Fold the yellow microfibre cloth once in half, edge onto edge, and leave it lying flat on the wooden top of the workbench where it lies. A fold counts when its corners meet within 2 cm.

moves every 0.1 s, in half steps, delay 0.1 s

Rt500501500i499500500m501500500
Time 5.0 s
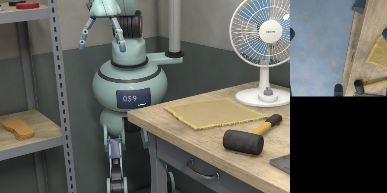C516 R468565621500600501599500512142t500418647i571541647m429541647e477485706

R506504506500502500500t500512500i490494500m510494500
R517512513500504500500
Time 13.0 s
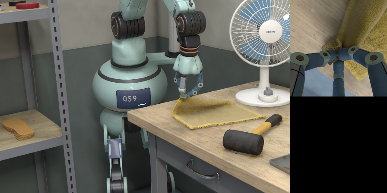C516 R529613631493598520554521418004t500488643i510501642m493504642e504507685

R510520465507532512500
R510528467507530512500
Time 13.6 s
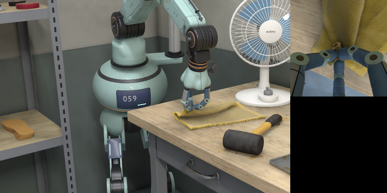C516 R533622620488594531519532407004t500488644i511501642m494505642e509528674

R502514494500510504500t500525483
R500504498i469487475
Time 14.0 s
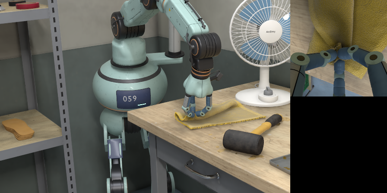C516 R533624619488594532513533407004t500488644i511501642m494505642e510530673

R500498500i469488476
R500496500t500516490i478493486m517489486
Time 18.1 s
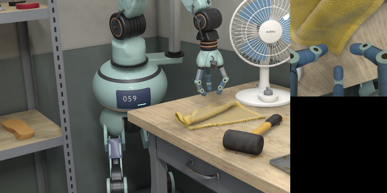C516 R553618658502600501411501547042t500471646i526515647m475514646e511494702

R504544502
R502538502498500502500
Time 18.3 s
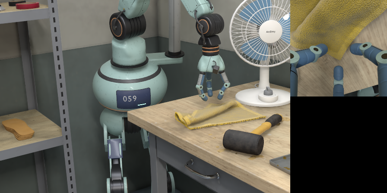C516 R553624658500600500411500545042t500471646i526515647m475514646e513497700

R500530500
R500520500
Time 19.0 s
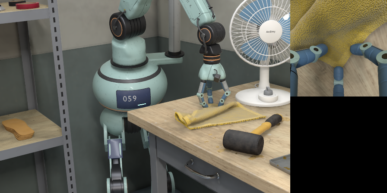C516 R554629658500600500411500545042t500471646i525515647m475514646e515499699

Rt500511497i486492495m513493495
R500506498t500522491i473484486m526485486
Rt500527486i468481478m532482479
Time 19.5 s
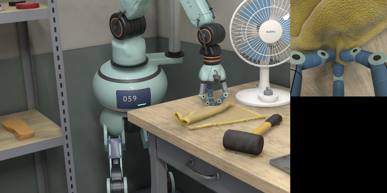C516 R554630658500600500411500545006t500487641i509504639m491504639e515500698

R500500498t500511495i485493492m515493492
Rt500517491i479489486m520489486
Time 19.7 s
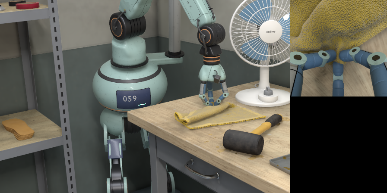C516 R554629658500600500411500545006t500487642i509504641m491504640e515499698

R502502498t500519489i477488483m523488483
R502502498t500522487i474486480m526486480
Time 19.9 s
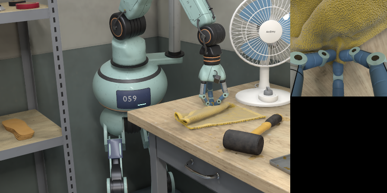C516 R554629658500600500411500545005t500488642i509504641m491504641e515500698

R500502498t500522486i473486478m526486479
R500504498t500522485m527485478
Ri473485477
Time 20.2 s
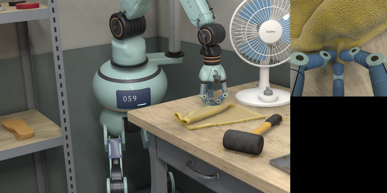C516 R554630658500600500411500545005t500489643i509505641m491505641e515500698

R500504498t500522485
R502504496
hold
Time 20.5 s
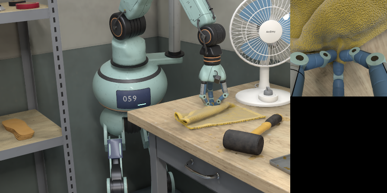C516 R554630657500600500411500545005t500489643i509505641m491505641e515500698

R500506498
R500506498
R502504498
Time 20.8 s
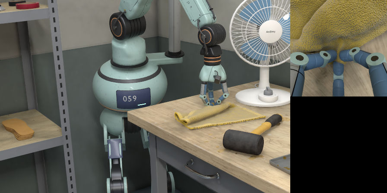C516 R554630657500600500411500545005t500489642i509505641m491505641e515500698

R504494496502498500500
R506480496504498500500
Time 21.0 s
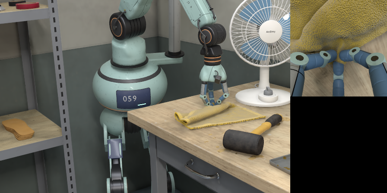C516 R554629657500600500411500545005t500489643i509504641m491505641e515500698

R516464493506494500500
R525454488508490500500
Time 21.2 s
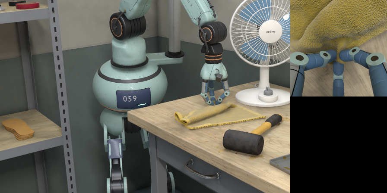C516 R556625656500600502410499543005t500489643i509504641m491504641e515499698

R527462488508490500500
R523478489508490500500
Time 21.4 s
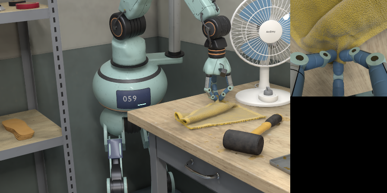C516 R559621655500600505408498539005t500489643i509504641m491504641e515499699

R514490493
hold
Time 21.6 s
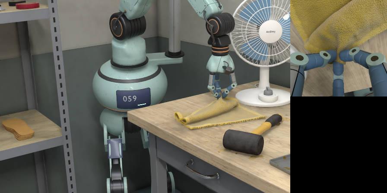C516 R561619654500600507407497537005t500489643i509504641m491504641e516500698

hold
hold
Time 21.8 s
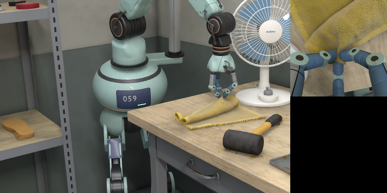C516 R561619654500600507407497537005t500489643i509504641m491504641e516500698

R506494494502496500500
R511486485504492502500
R517480475506488502500
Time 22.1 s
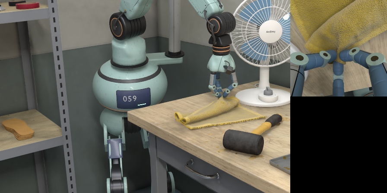C516 R562618653500600508406497535005t500489643i509505641m491504641e516501697

R518478467508482502500
R516482461510476503500
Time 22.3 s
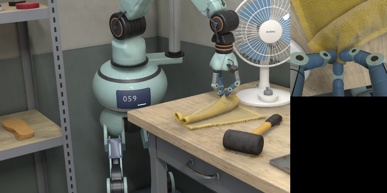C516 R564616650499599511405495530005t500489643i508505641m491504641e517504695

R513492457512474501500
R508508459512472499500
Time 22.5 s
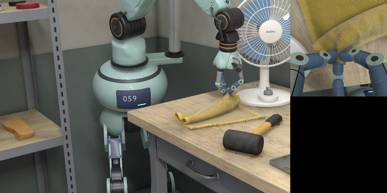C516 R565614646496599515402493520005t500489643i508505641m491504641e519508692

R504520462512470499500
R504528462512474499500
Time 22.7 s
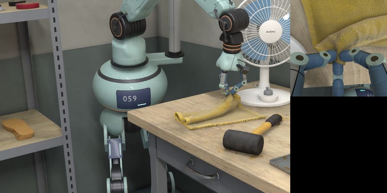C516 R566615642495598518401493512005t500489643i508505641m491504642e520511690

R506532464510478499500
R516530469508488500500t500523485
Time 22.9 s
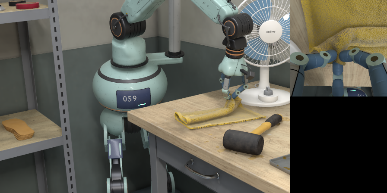C516 R566618638493597523400493501005t500489643i508505641m490504642e522518686

R526526472506498502500
R527518480504504502500
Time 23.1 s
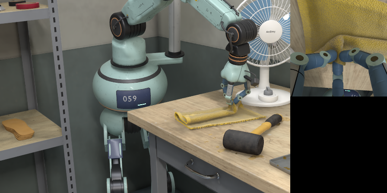C516 R568621635492596526400493495005t500489643i508505641m490504642e525526683

R523512489502506502500m528485477
Ri473484477
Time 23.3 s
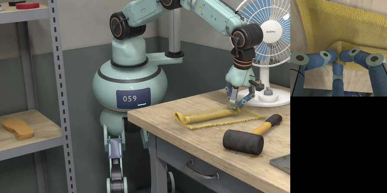C516 R571623632491596528400492497005t500489643i508505641m490504642e528535680

R504502498
hold
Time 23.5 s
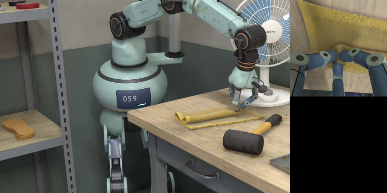C516 R572624632491596528400491498005t500489643i508505642m490504642e528536680

R500500500m529485476
R500500500500498500500
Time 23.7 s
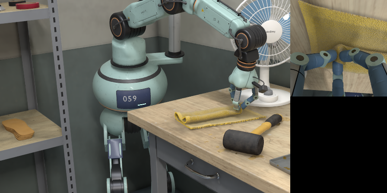C516 R573624632491596528400492498005t500489643i508505642m490504642e528536680

R500498500502488498500
R500498498504474494500
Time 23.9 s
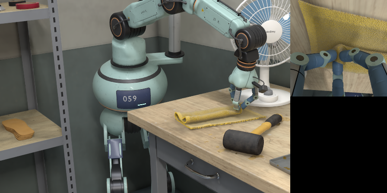C516 R573624632491596528400492498005t500489643i508505642m490504642e528536680

R502498496503458490500
R502496494505446488500
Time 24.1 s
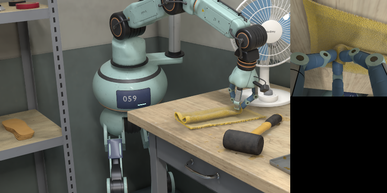C516 R573624632491596528401494488005t500489643i508505642m490503642e528536680

R504494494505440486500
R504496494505440486500
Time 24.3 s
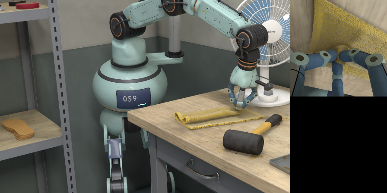C516 R573623631489595528407501463004t500489643i507505642m490503642e529538680

R504498494505440486500
R504498494505440486500
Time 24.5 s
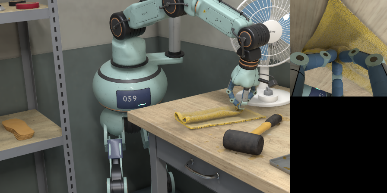C516 R573623630489595527418507443004t500489643i507505642m490503642e530539680

R506498494505442486500
R508500494503442486500
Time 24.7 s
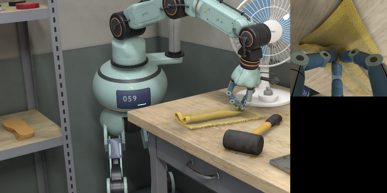C516 R574622629488596527434512426004t500489643i506506642m489502642e530541680

R508502494503440486500
R508502494503440486500
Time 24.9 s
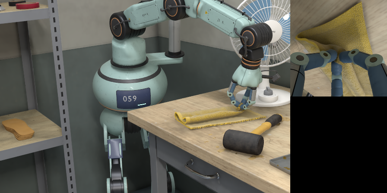C516 R574622629488596525448515416004t500489643i506506642m489502642e531541680

R508504494503440486500
R508504494503442486500t500524485
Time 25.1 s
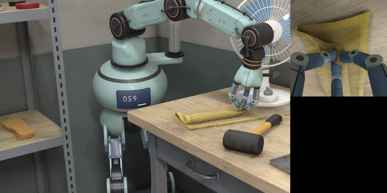C516 R575623628487596523475520405004t500489643i505506642m489502642e531542680

R508502496501454488500
R508502496502468492500
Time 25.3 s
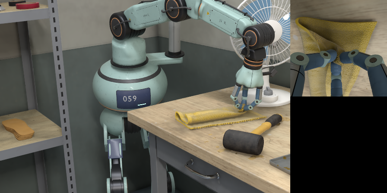C516 R576623627488597522496522402004t500489643i505506642m488501642e532542680

R504500498502482496500t500524484i475482476m532487475
R502500500500494498500
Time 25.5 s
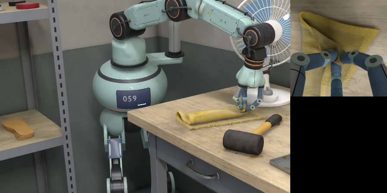C516 R577624627488597522507522403004t500489643i505507642m488502642e532543680

R500500500
hold
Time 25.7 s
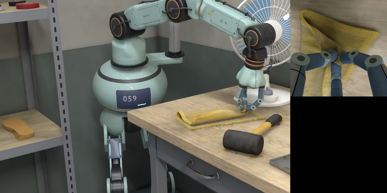C516 R577623627488597521508522403004t500489643i505507642m488501642e532543680

hold
hold
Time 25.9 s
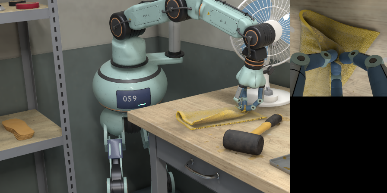C516 R577624627488597521508522403004t500489643i505507642m488502642e532543680

hold
hold
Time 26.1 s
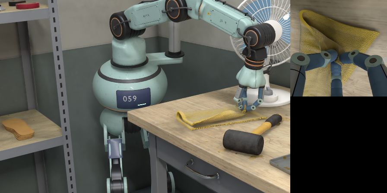C516 R577624627488597521508522403004t500489643i505507642m488502642e532543680

R500498500t500521487i478483480m529489479
R500494500t500506495i494492493m513498492
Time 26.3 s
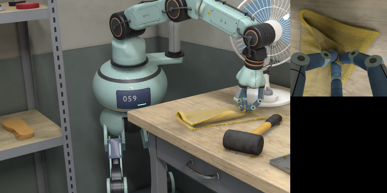C516 R577623627488597521508522403004t500489643i505507642m488502642e532543680

R500494500t500487502i514504503m493509502
R500494500t500481503i521508505m486514504
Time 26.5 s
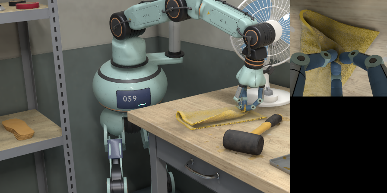C516 R577623627488597521508522403006t500488643i505507642m488502643e532542680

R500494500t500479504i523510505m484516505
R500492500t500491502i513506503m490508503
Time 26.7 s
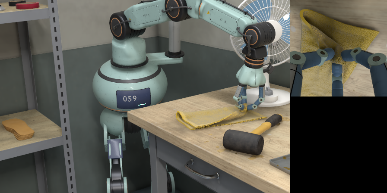C516 R577622627488597521508522403021t500479645i514509644m484508644e532542680

R500482500498502498500t500488501i514508501m487508501
R500468502496504498500t500479500i519511500m481510500
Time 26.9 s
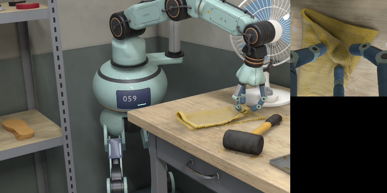C516 R577621627488597521508522403046t500469647i527515647m474516647e531540680

R498448502492510496500t500469500i527516500m472515500
R492434502490514495500t500462499i532519499m468518499
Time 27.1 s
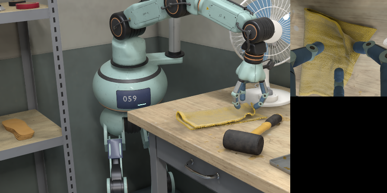C516 R577617627490598519506520402071t500456647i538522647m463522647e530534682

R482430503490518495500t500468499i528516499m472516499
R472432502488520497500t500479499i519511499m481511499
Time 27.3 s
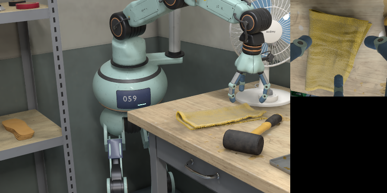C516 R576609627493599515500515401117t500432648i557533648m443533648e527525684

R464436502488524497500t500492499
R460440504488524497500t500498500
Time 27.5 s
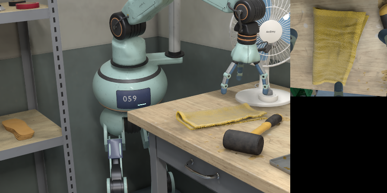C516 R573602627496599511492510401142t500418647i570540647m431540647e522516688

R466452504492520498500
R476466503494514498500
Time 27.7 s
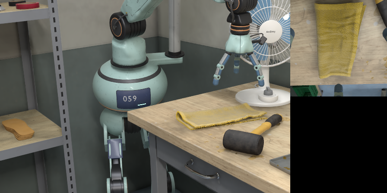C516 R568595627498600507483506402142t500418647i571541647m429541647e518509691

R488484501496508500500
hold
